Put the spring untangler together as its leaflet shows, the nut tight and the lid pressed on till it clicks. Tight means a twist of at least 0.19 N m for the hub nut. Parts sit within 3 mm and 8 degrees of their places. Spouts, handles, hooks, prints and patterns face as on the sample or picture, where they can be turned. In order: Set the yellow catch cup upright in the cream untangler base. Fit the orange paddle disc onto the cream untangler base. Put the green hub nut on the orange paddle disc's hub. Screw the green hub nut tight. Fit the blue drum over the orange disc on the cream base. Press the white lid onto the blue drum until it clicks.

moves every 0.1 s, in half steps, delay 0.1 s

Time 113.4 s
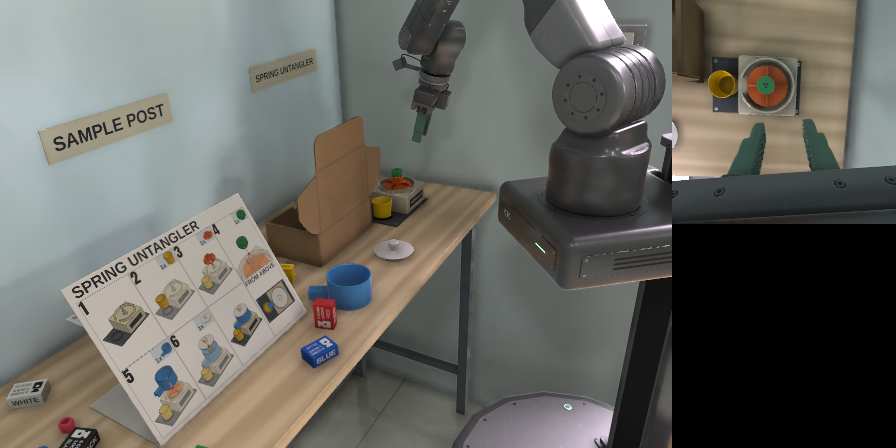C526 R540600561475595520546494589037e565462504

R567464493512514526500
R563466494512514528500
R557468495512514528500
R548470495510512525500
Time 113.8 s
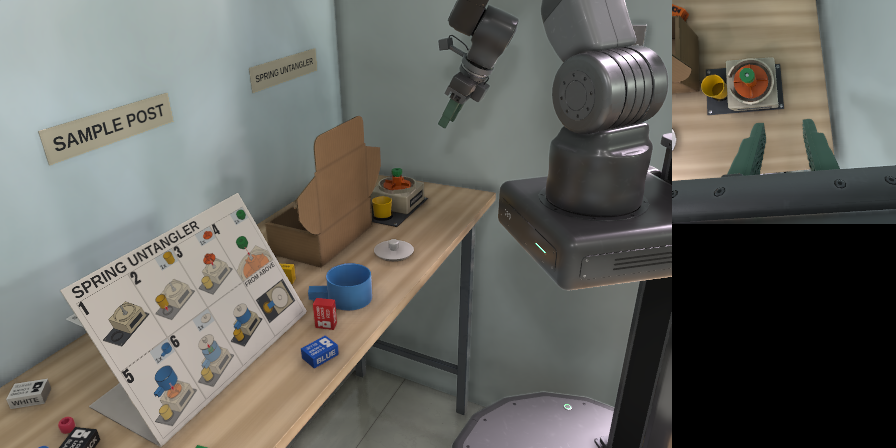C526 R555592560460585533557495582037e582457499

R535474498509508523500
R525482498506506518500
R513490499504504509500
hold
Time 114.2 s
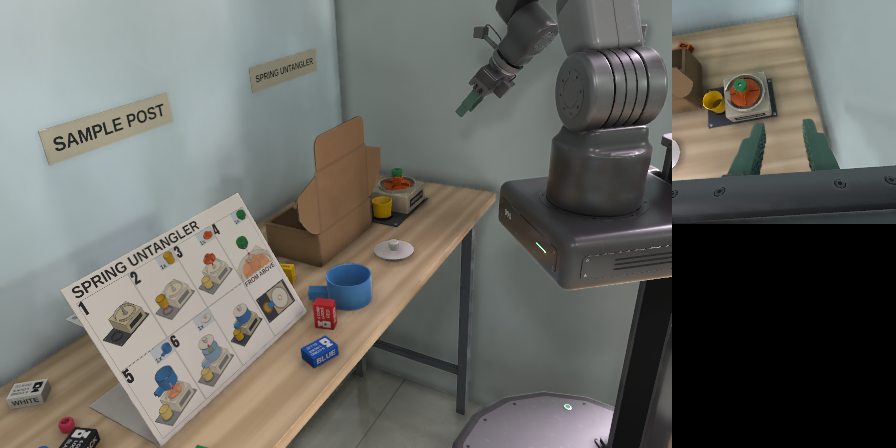C526 R563587560450576541563500578037e590456498

hold
R499500498
hold
R499500498
hold
R499500498
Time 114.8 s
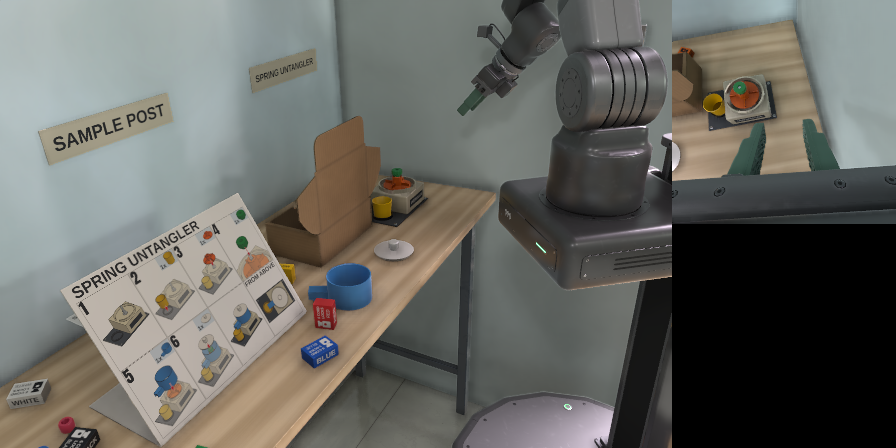C526 R562587560450576541563499578037e590456499

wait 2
B501501500
B504505500
B509511500
B514517500
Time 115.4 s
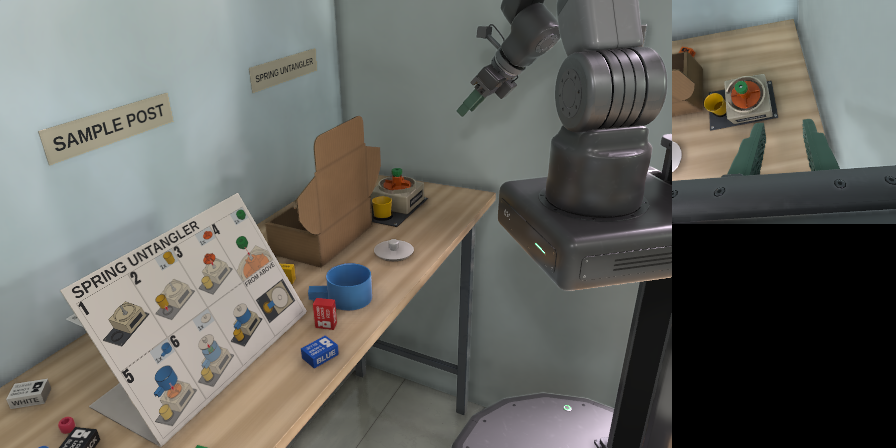C526 R561587558449576541563500578037e588456496

B518522500
B522527500
B526532500
B530537500
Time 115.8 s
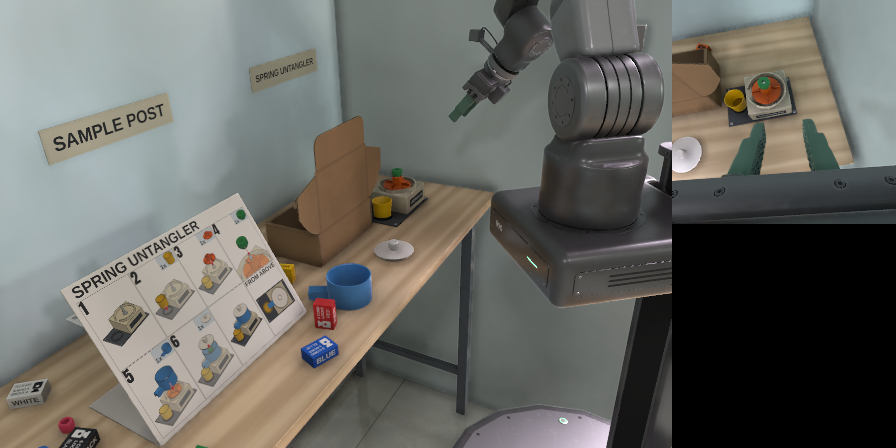C526 R553587545450576541563500578037e580456483

B533540500
B536544500
B539547500
B541550500
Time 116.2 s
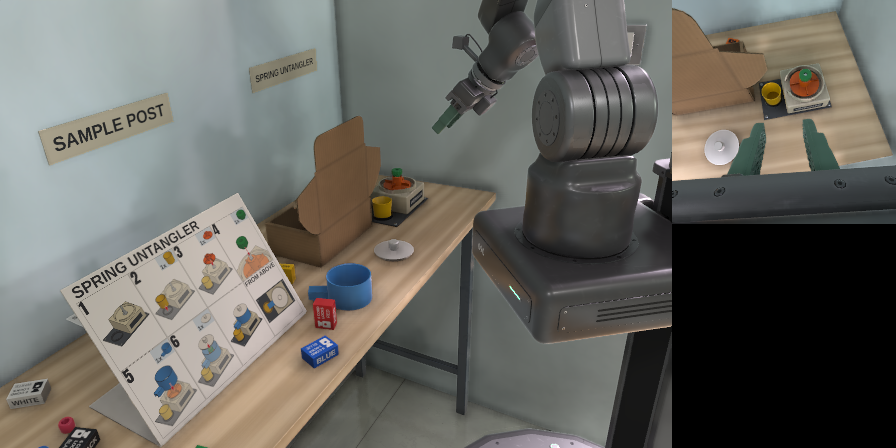C526 R540587524450576541563500578037e567456462

B542552500
B543553500
B545554500
B545555500
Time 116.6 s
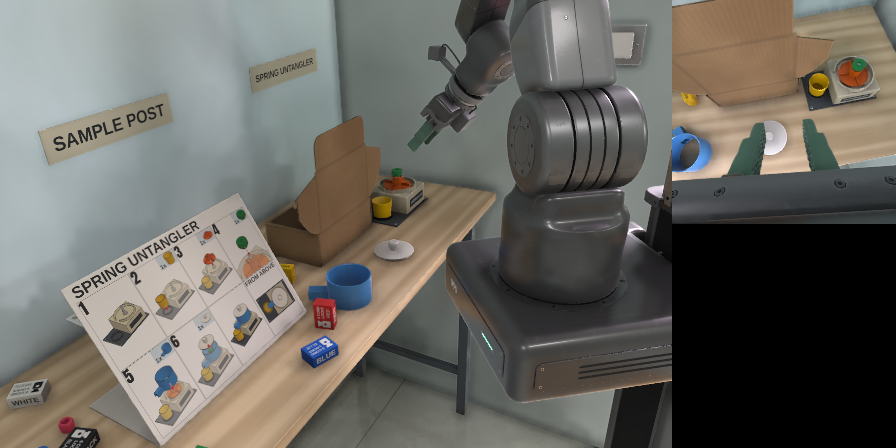C526 R524587498450576541563500578037e551456437

B545555500
B544553500
B543552500
B541550500
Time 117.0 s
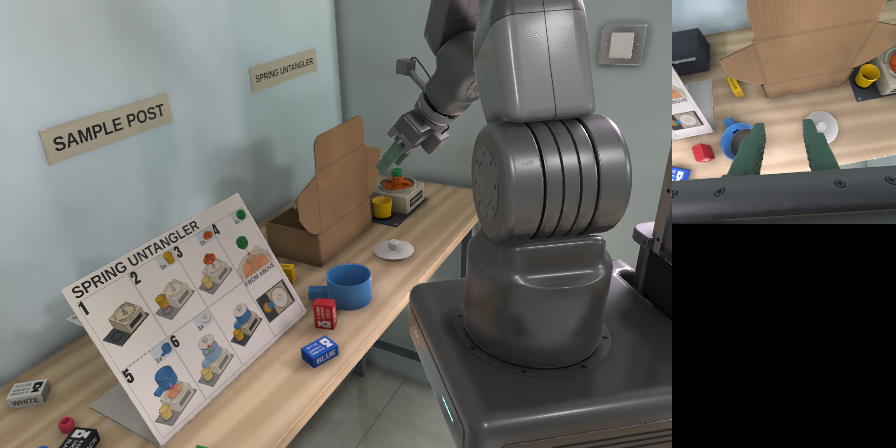C526 R507587472450576541563499578037e534456411

B539547500
B536544500
B533541500
B530537500
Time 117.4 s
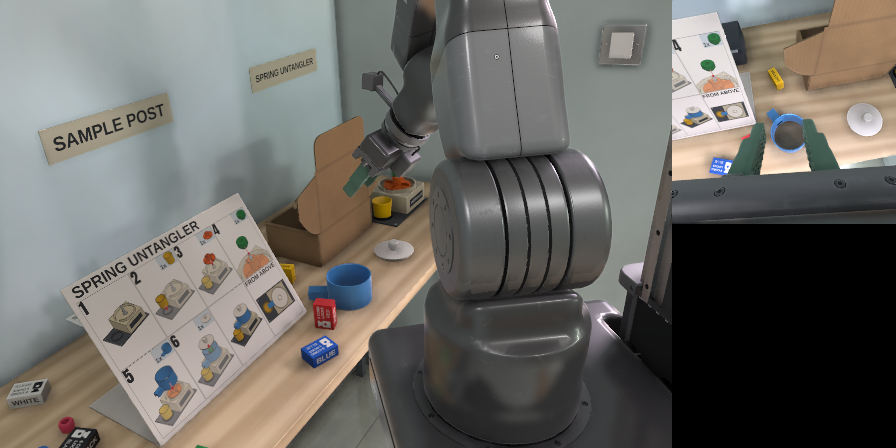C526 R493587450450576541563499578037e520456389

B527533500
B523528500
B518522500
B514517500
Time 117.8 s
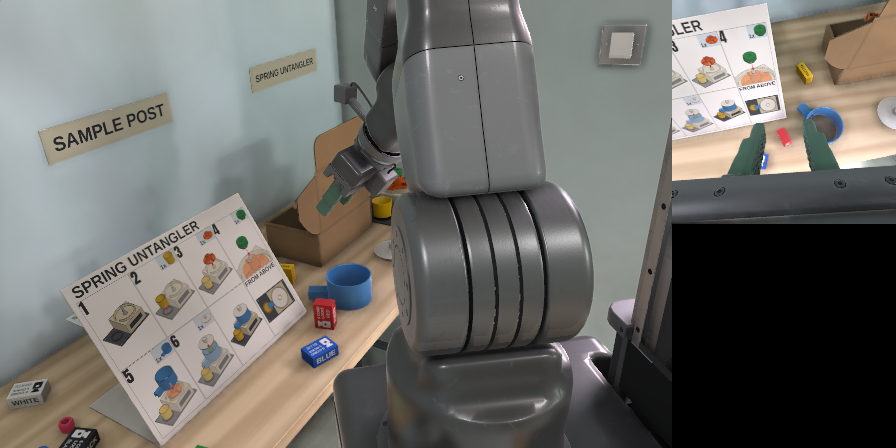C526 R484587436450576542563499578037e512456375

B509512500
B505506500
hold
hold
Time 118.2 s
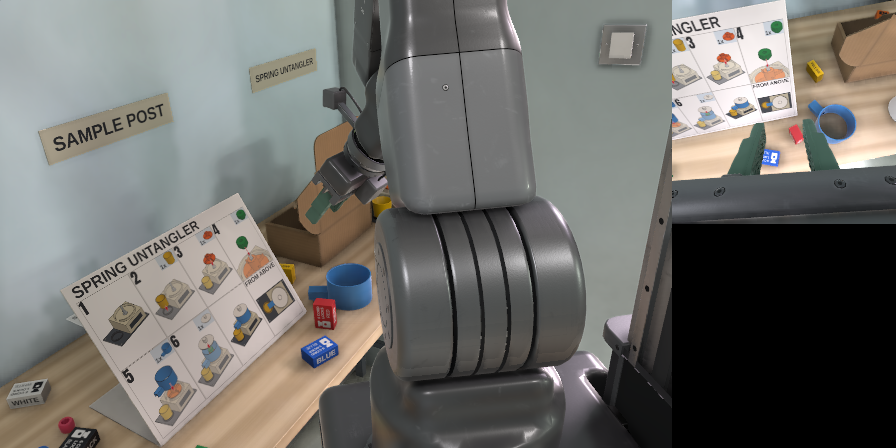C526 R482587433450576542563499578037e509456372

hold
hold
hold
R508520516500510500540
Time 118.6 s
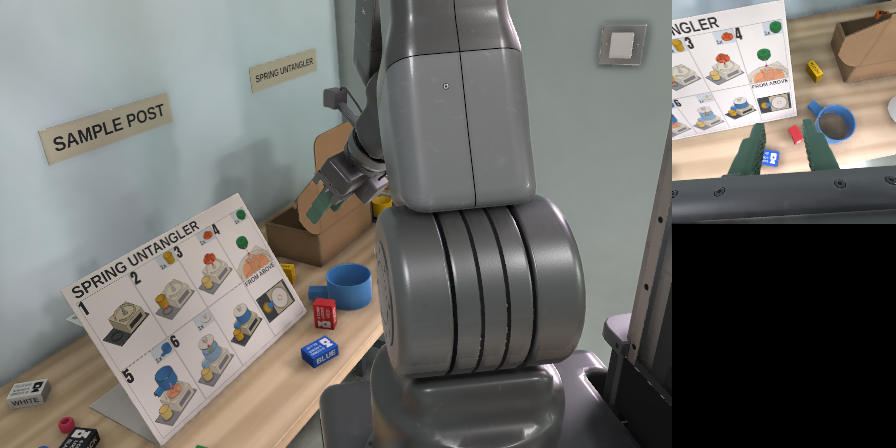C526 R482587433450576541563499578037e510456372

R518546535500522500540
R523564549500528500540
R526570556500530500540
R527574558502532500540
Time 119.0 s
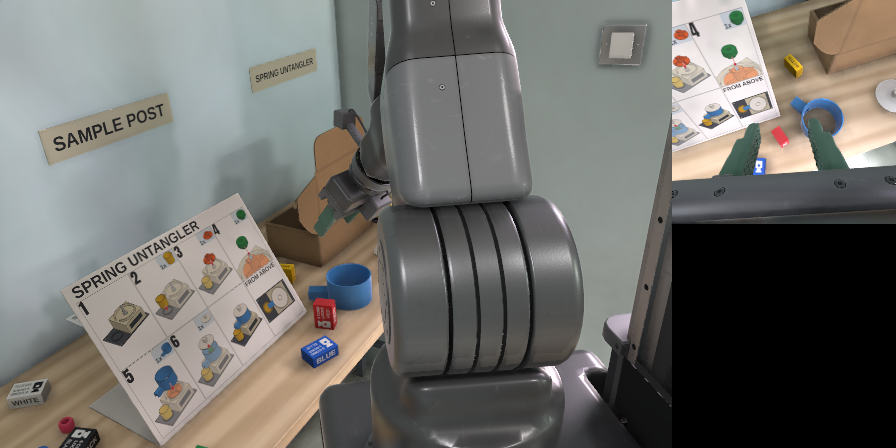C526 R487600443459576550577500564069e512465388

R524576553502532500537
R517574547500532500500
R512570538500530500500
R506560526502520500500
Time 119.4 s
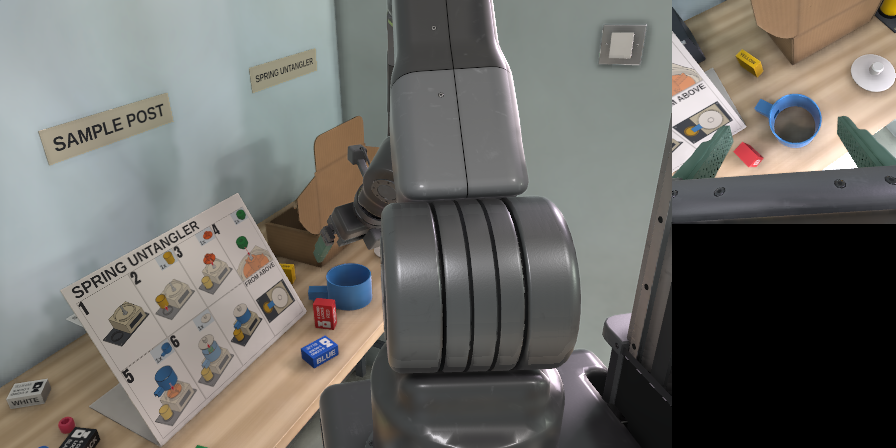C526 R492617454472576559590500544106e516479406

R502544517502512500500
R498522508
hold
hold
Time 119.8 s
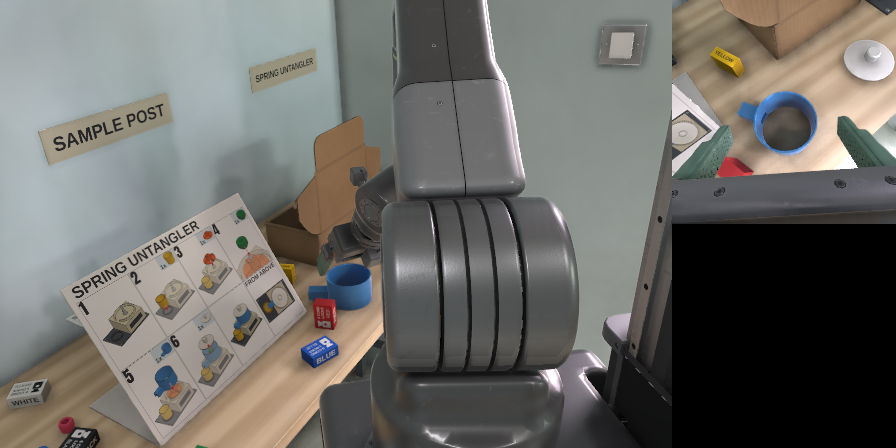C526 R492623457475575561592500539106e518486411

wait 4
R498498500
hold
hold
hold
R494520507
R490540516
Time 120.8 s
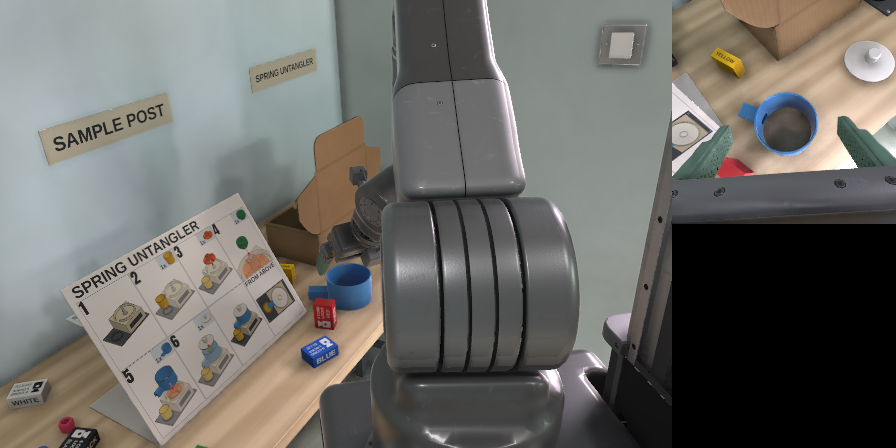C526 R492623457475575561592500539106e517488413

R489548522
R491546522
R492538517
R493528511
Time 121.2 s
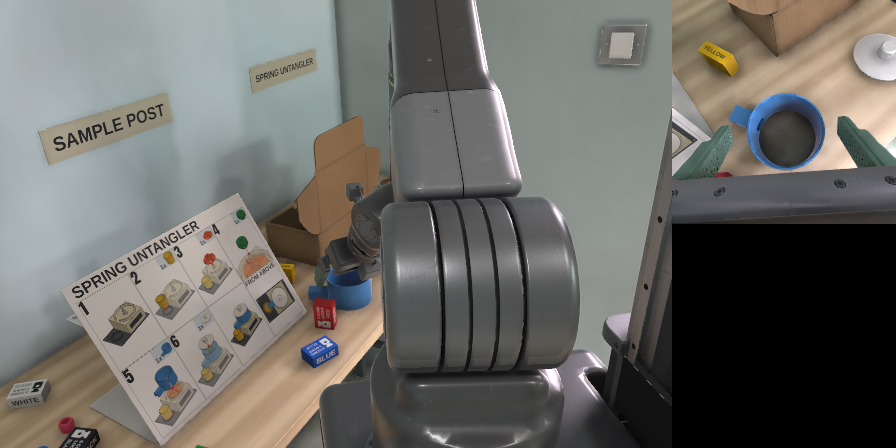C526 R490634462475575561592500539106e516498420

R495514505
hold
hold
hold
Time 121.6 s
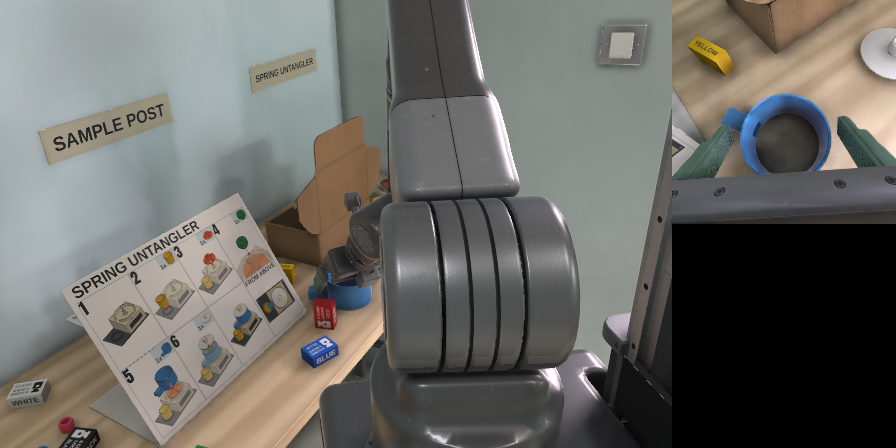C526 R489637464475575561592500539106e516500421

R499498498500500500471
hold
hold
R500500498
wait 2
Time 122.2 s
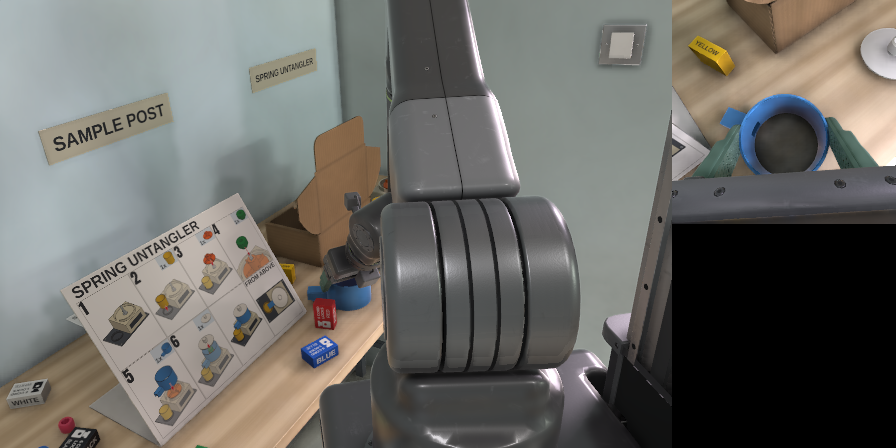C526 R489637464475575561592500539080e516500421

hold
R499500498500500500496
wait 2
R499470498
R500442500500498500500
R501430506502486500500
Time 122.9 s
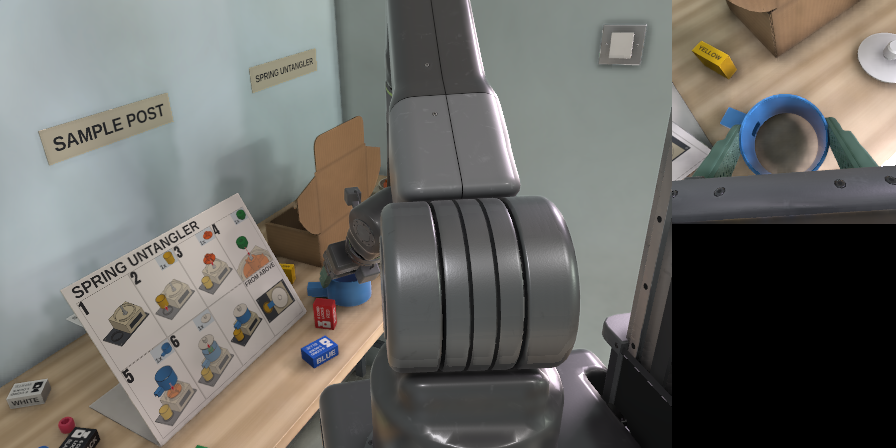C526 R489631464474575560592500540080e515493417

R505434514503474503500
R510446517505470503500
R510458517506468501500
R507464514504468501500
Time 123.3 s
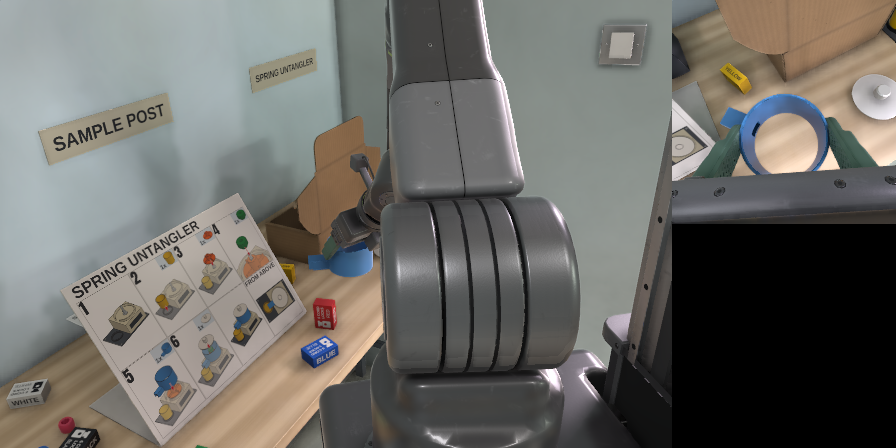C526 R491619467460572556581500559080e516484410

R507468512503472503500
R506474510503476503500
R505482505502482500500
R501490502
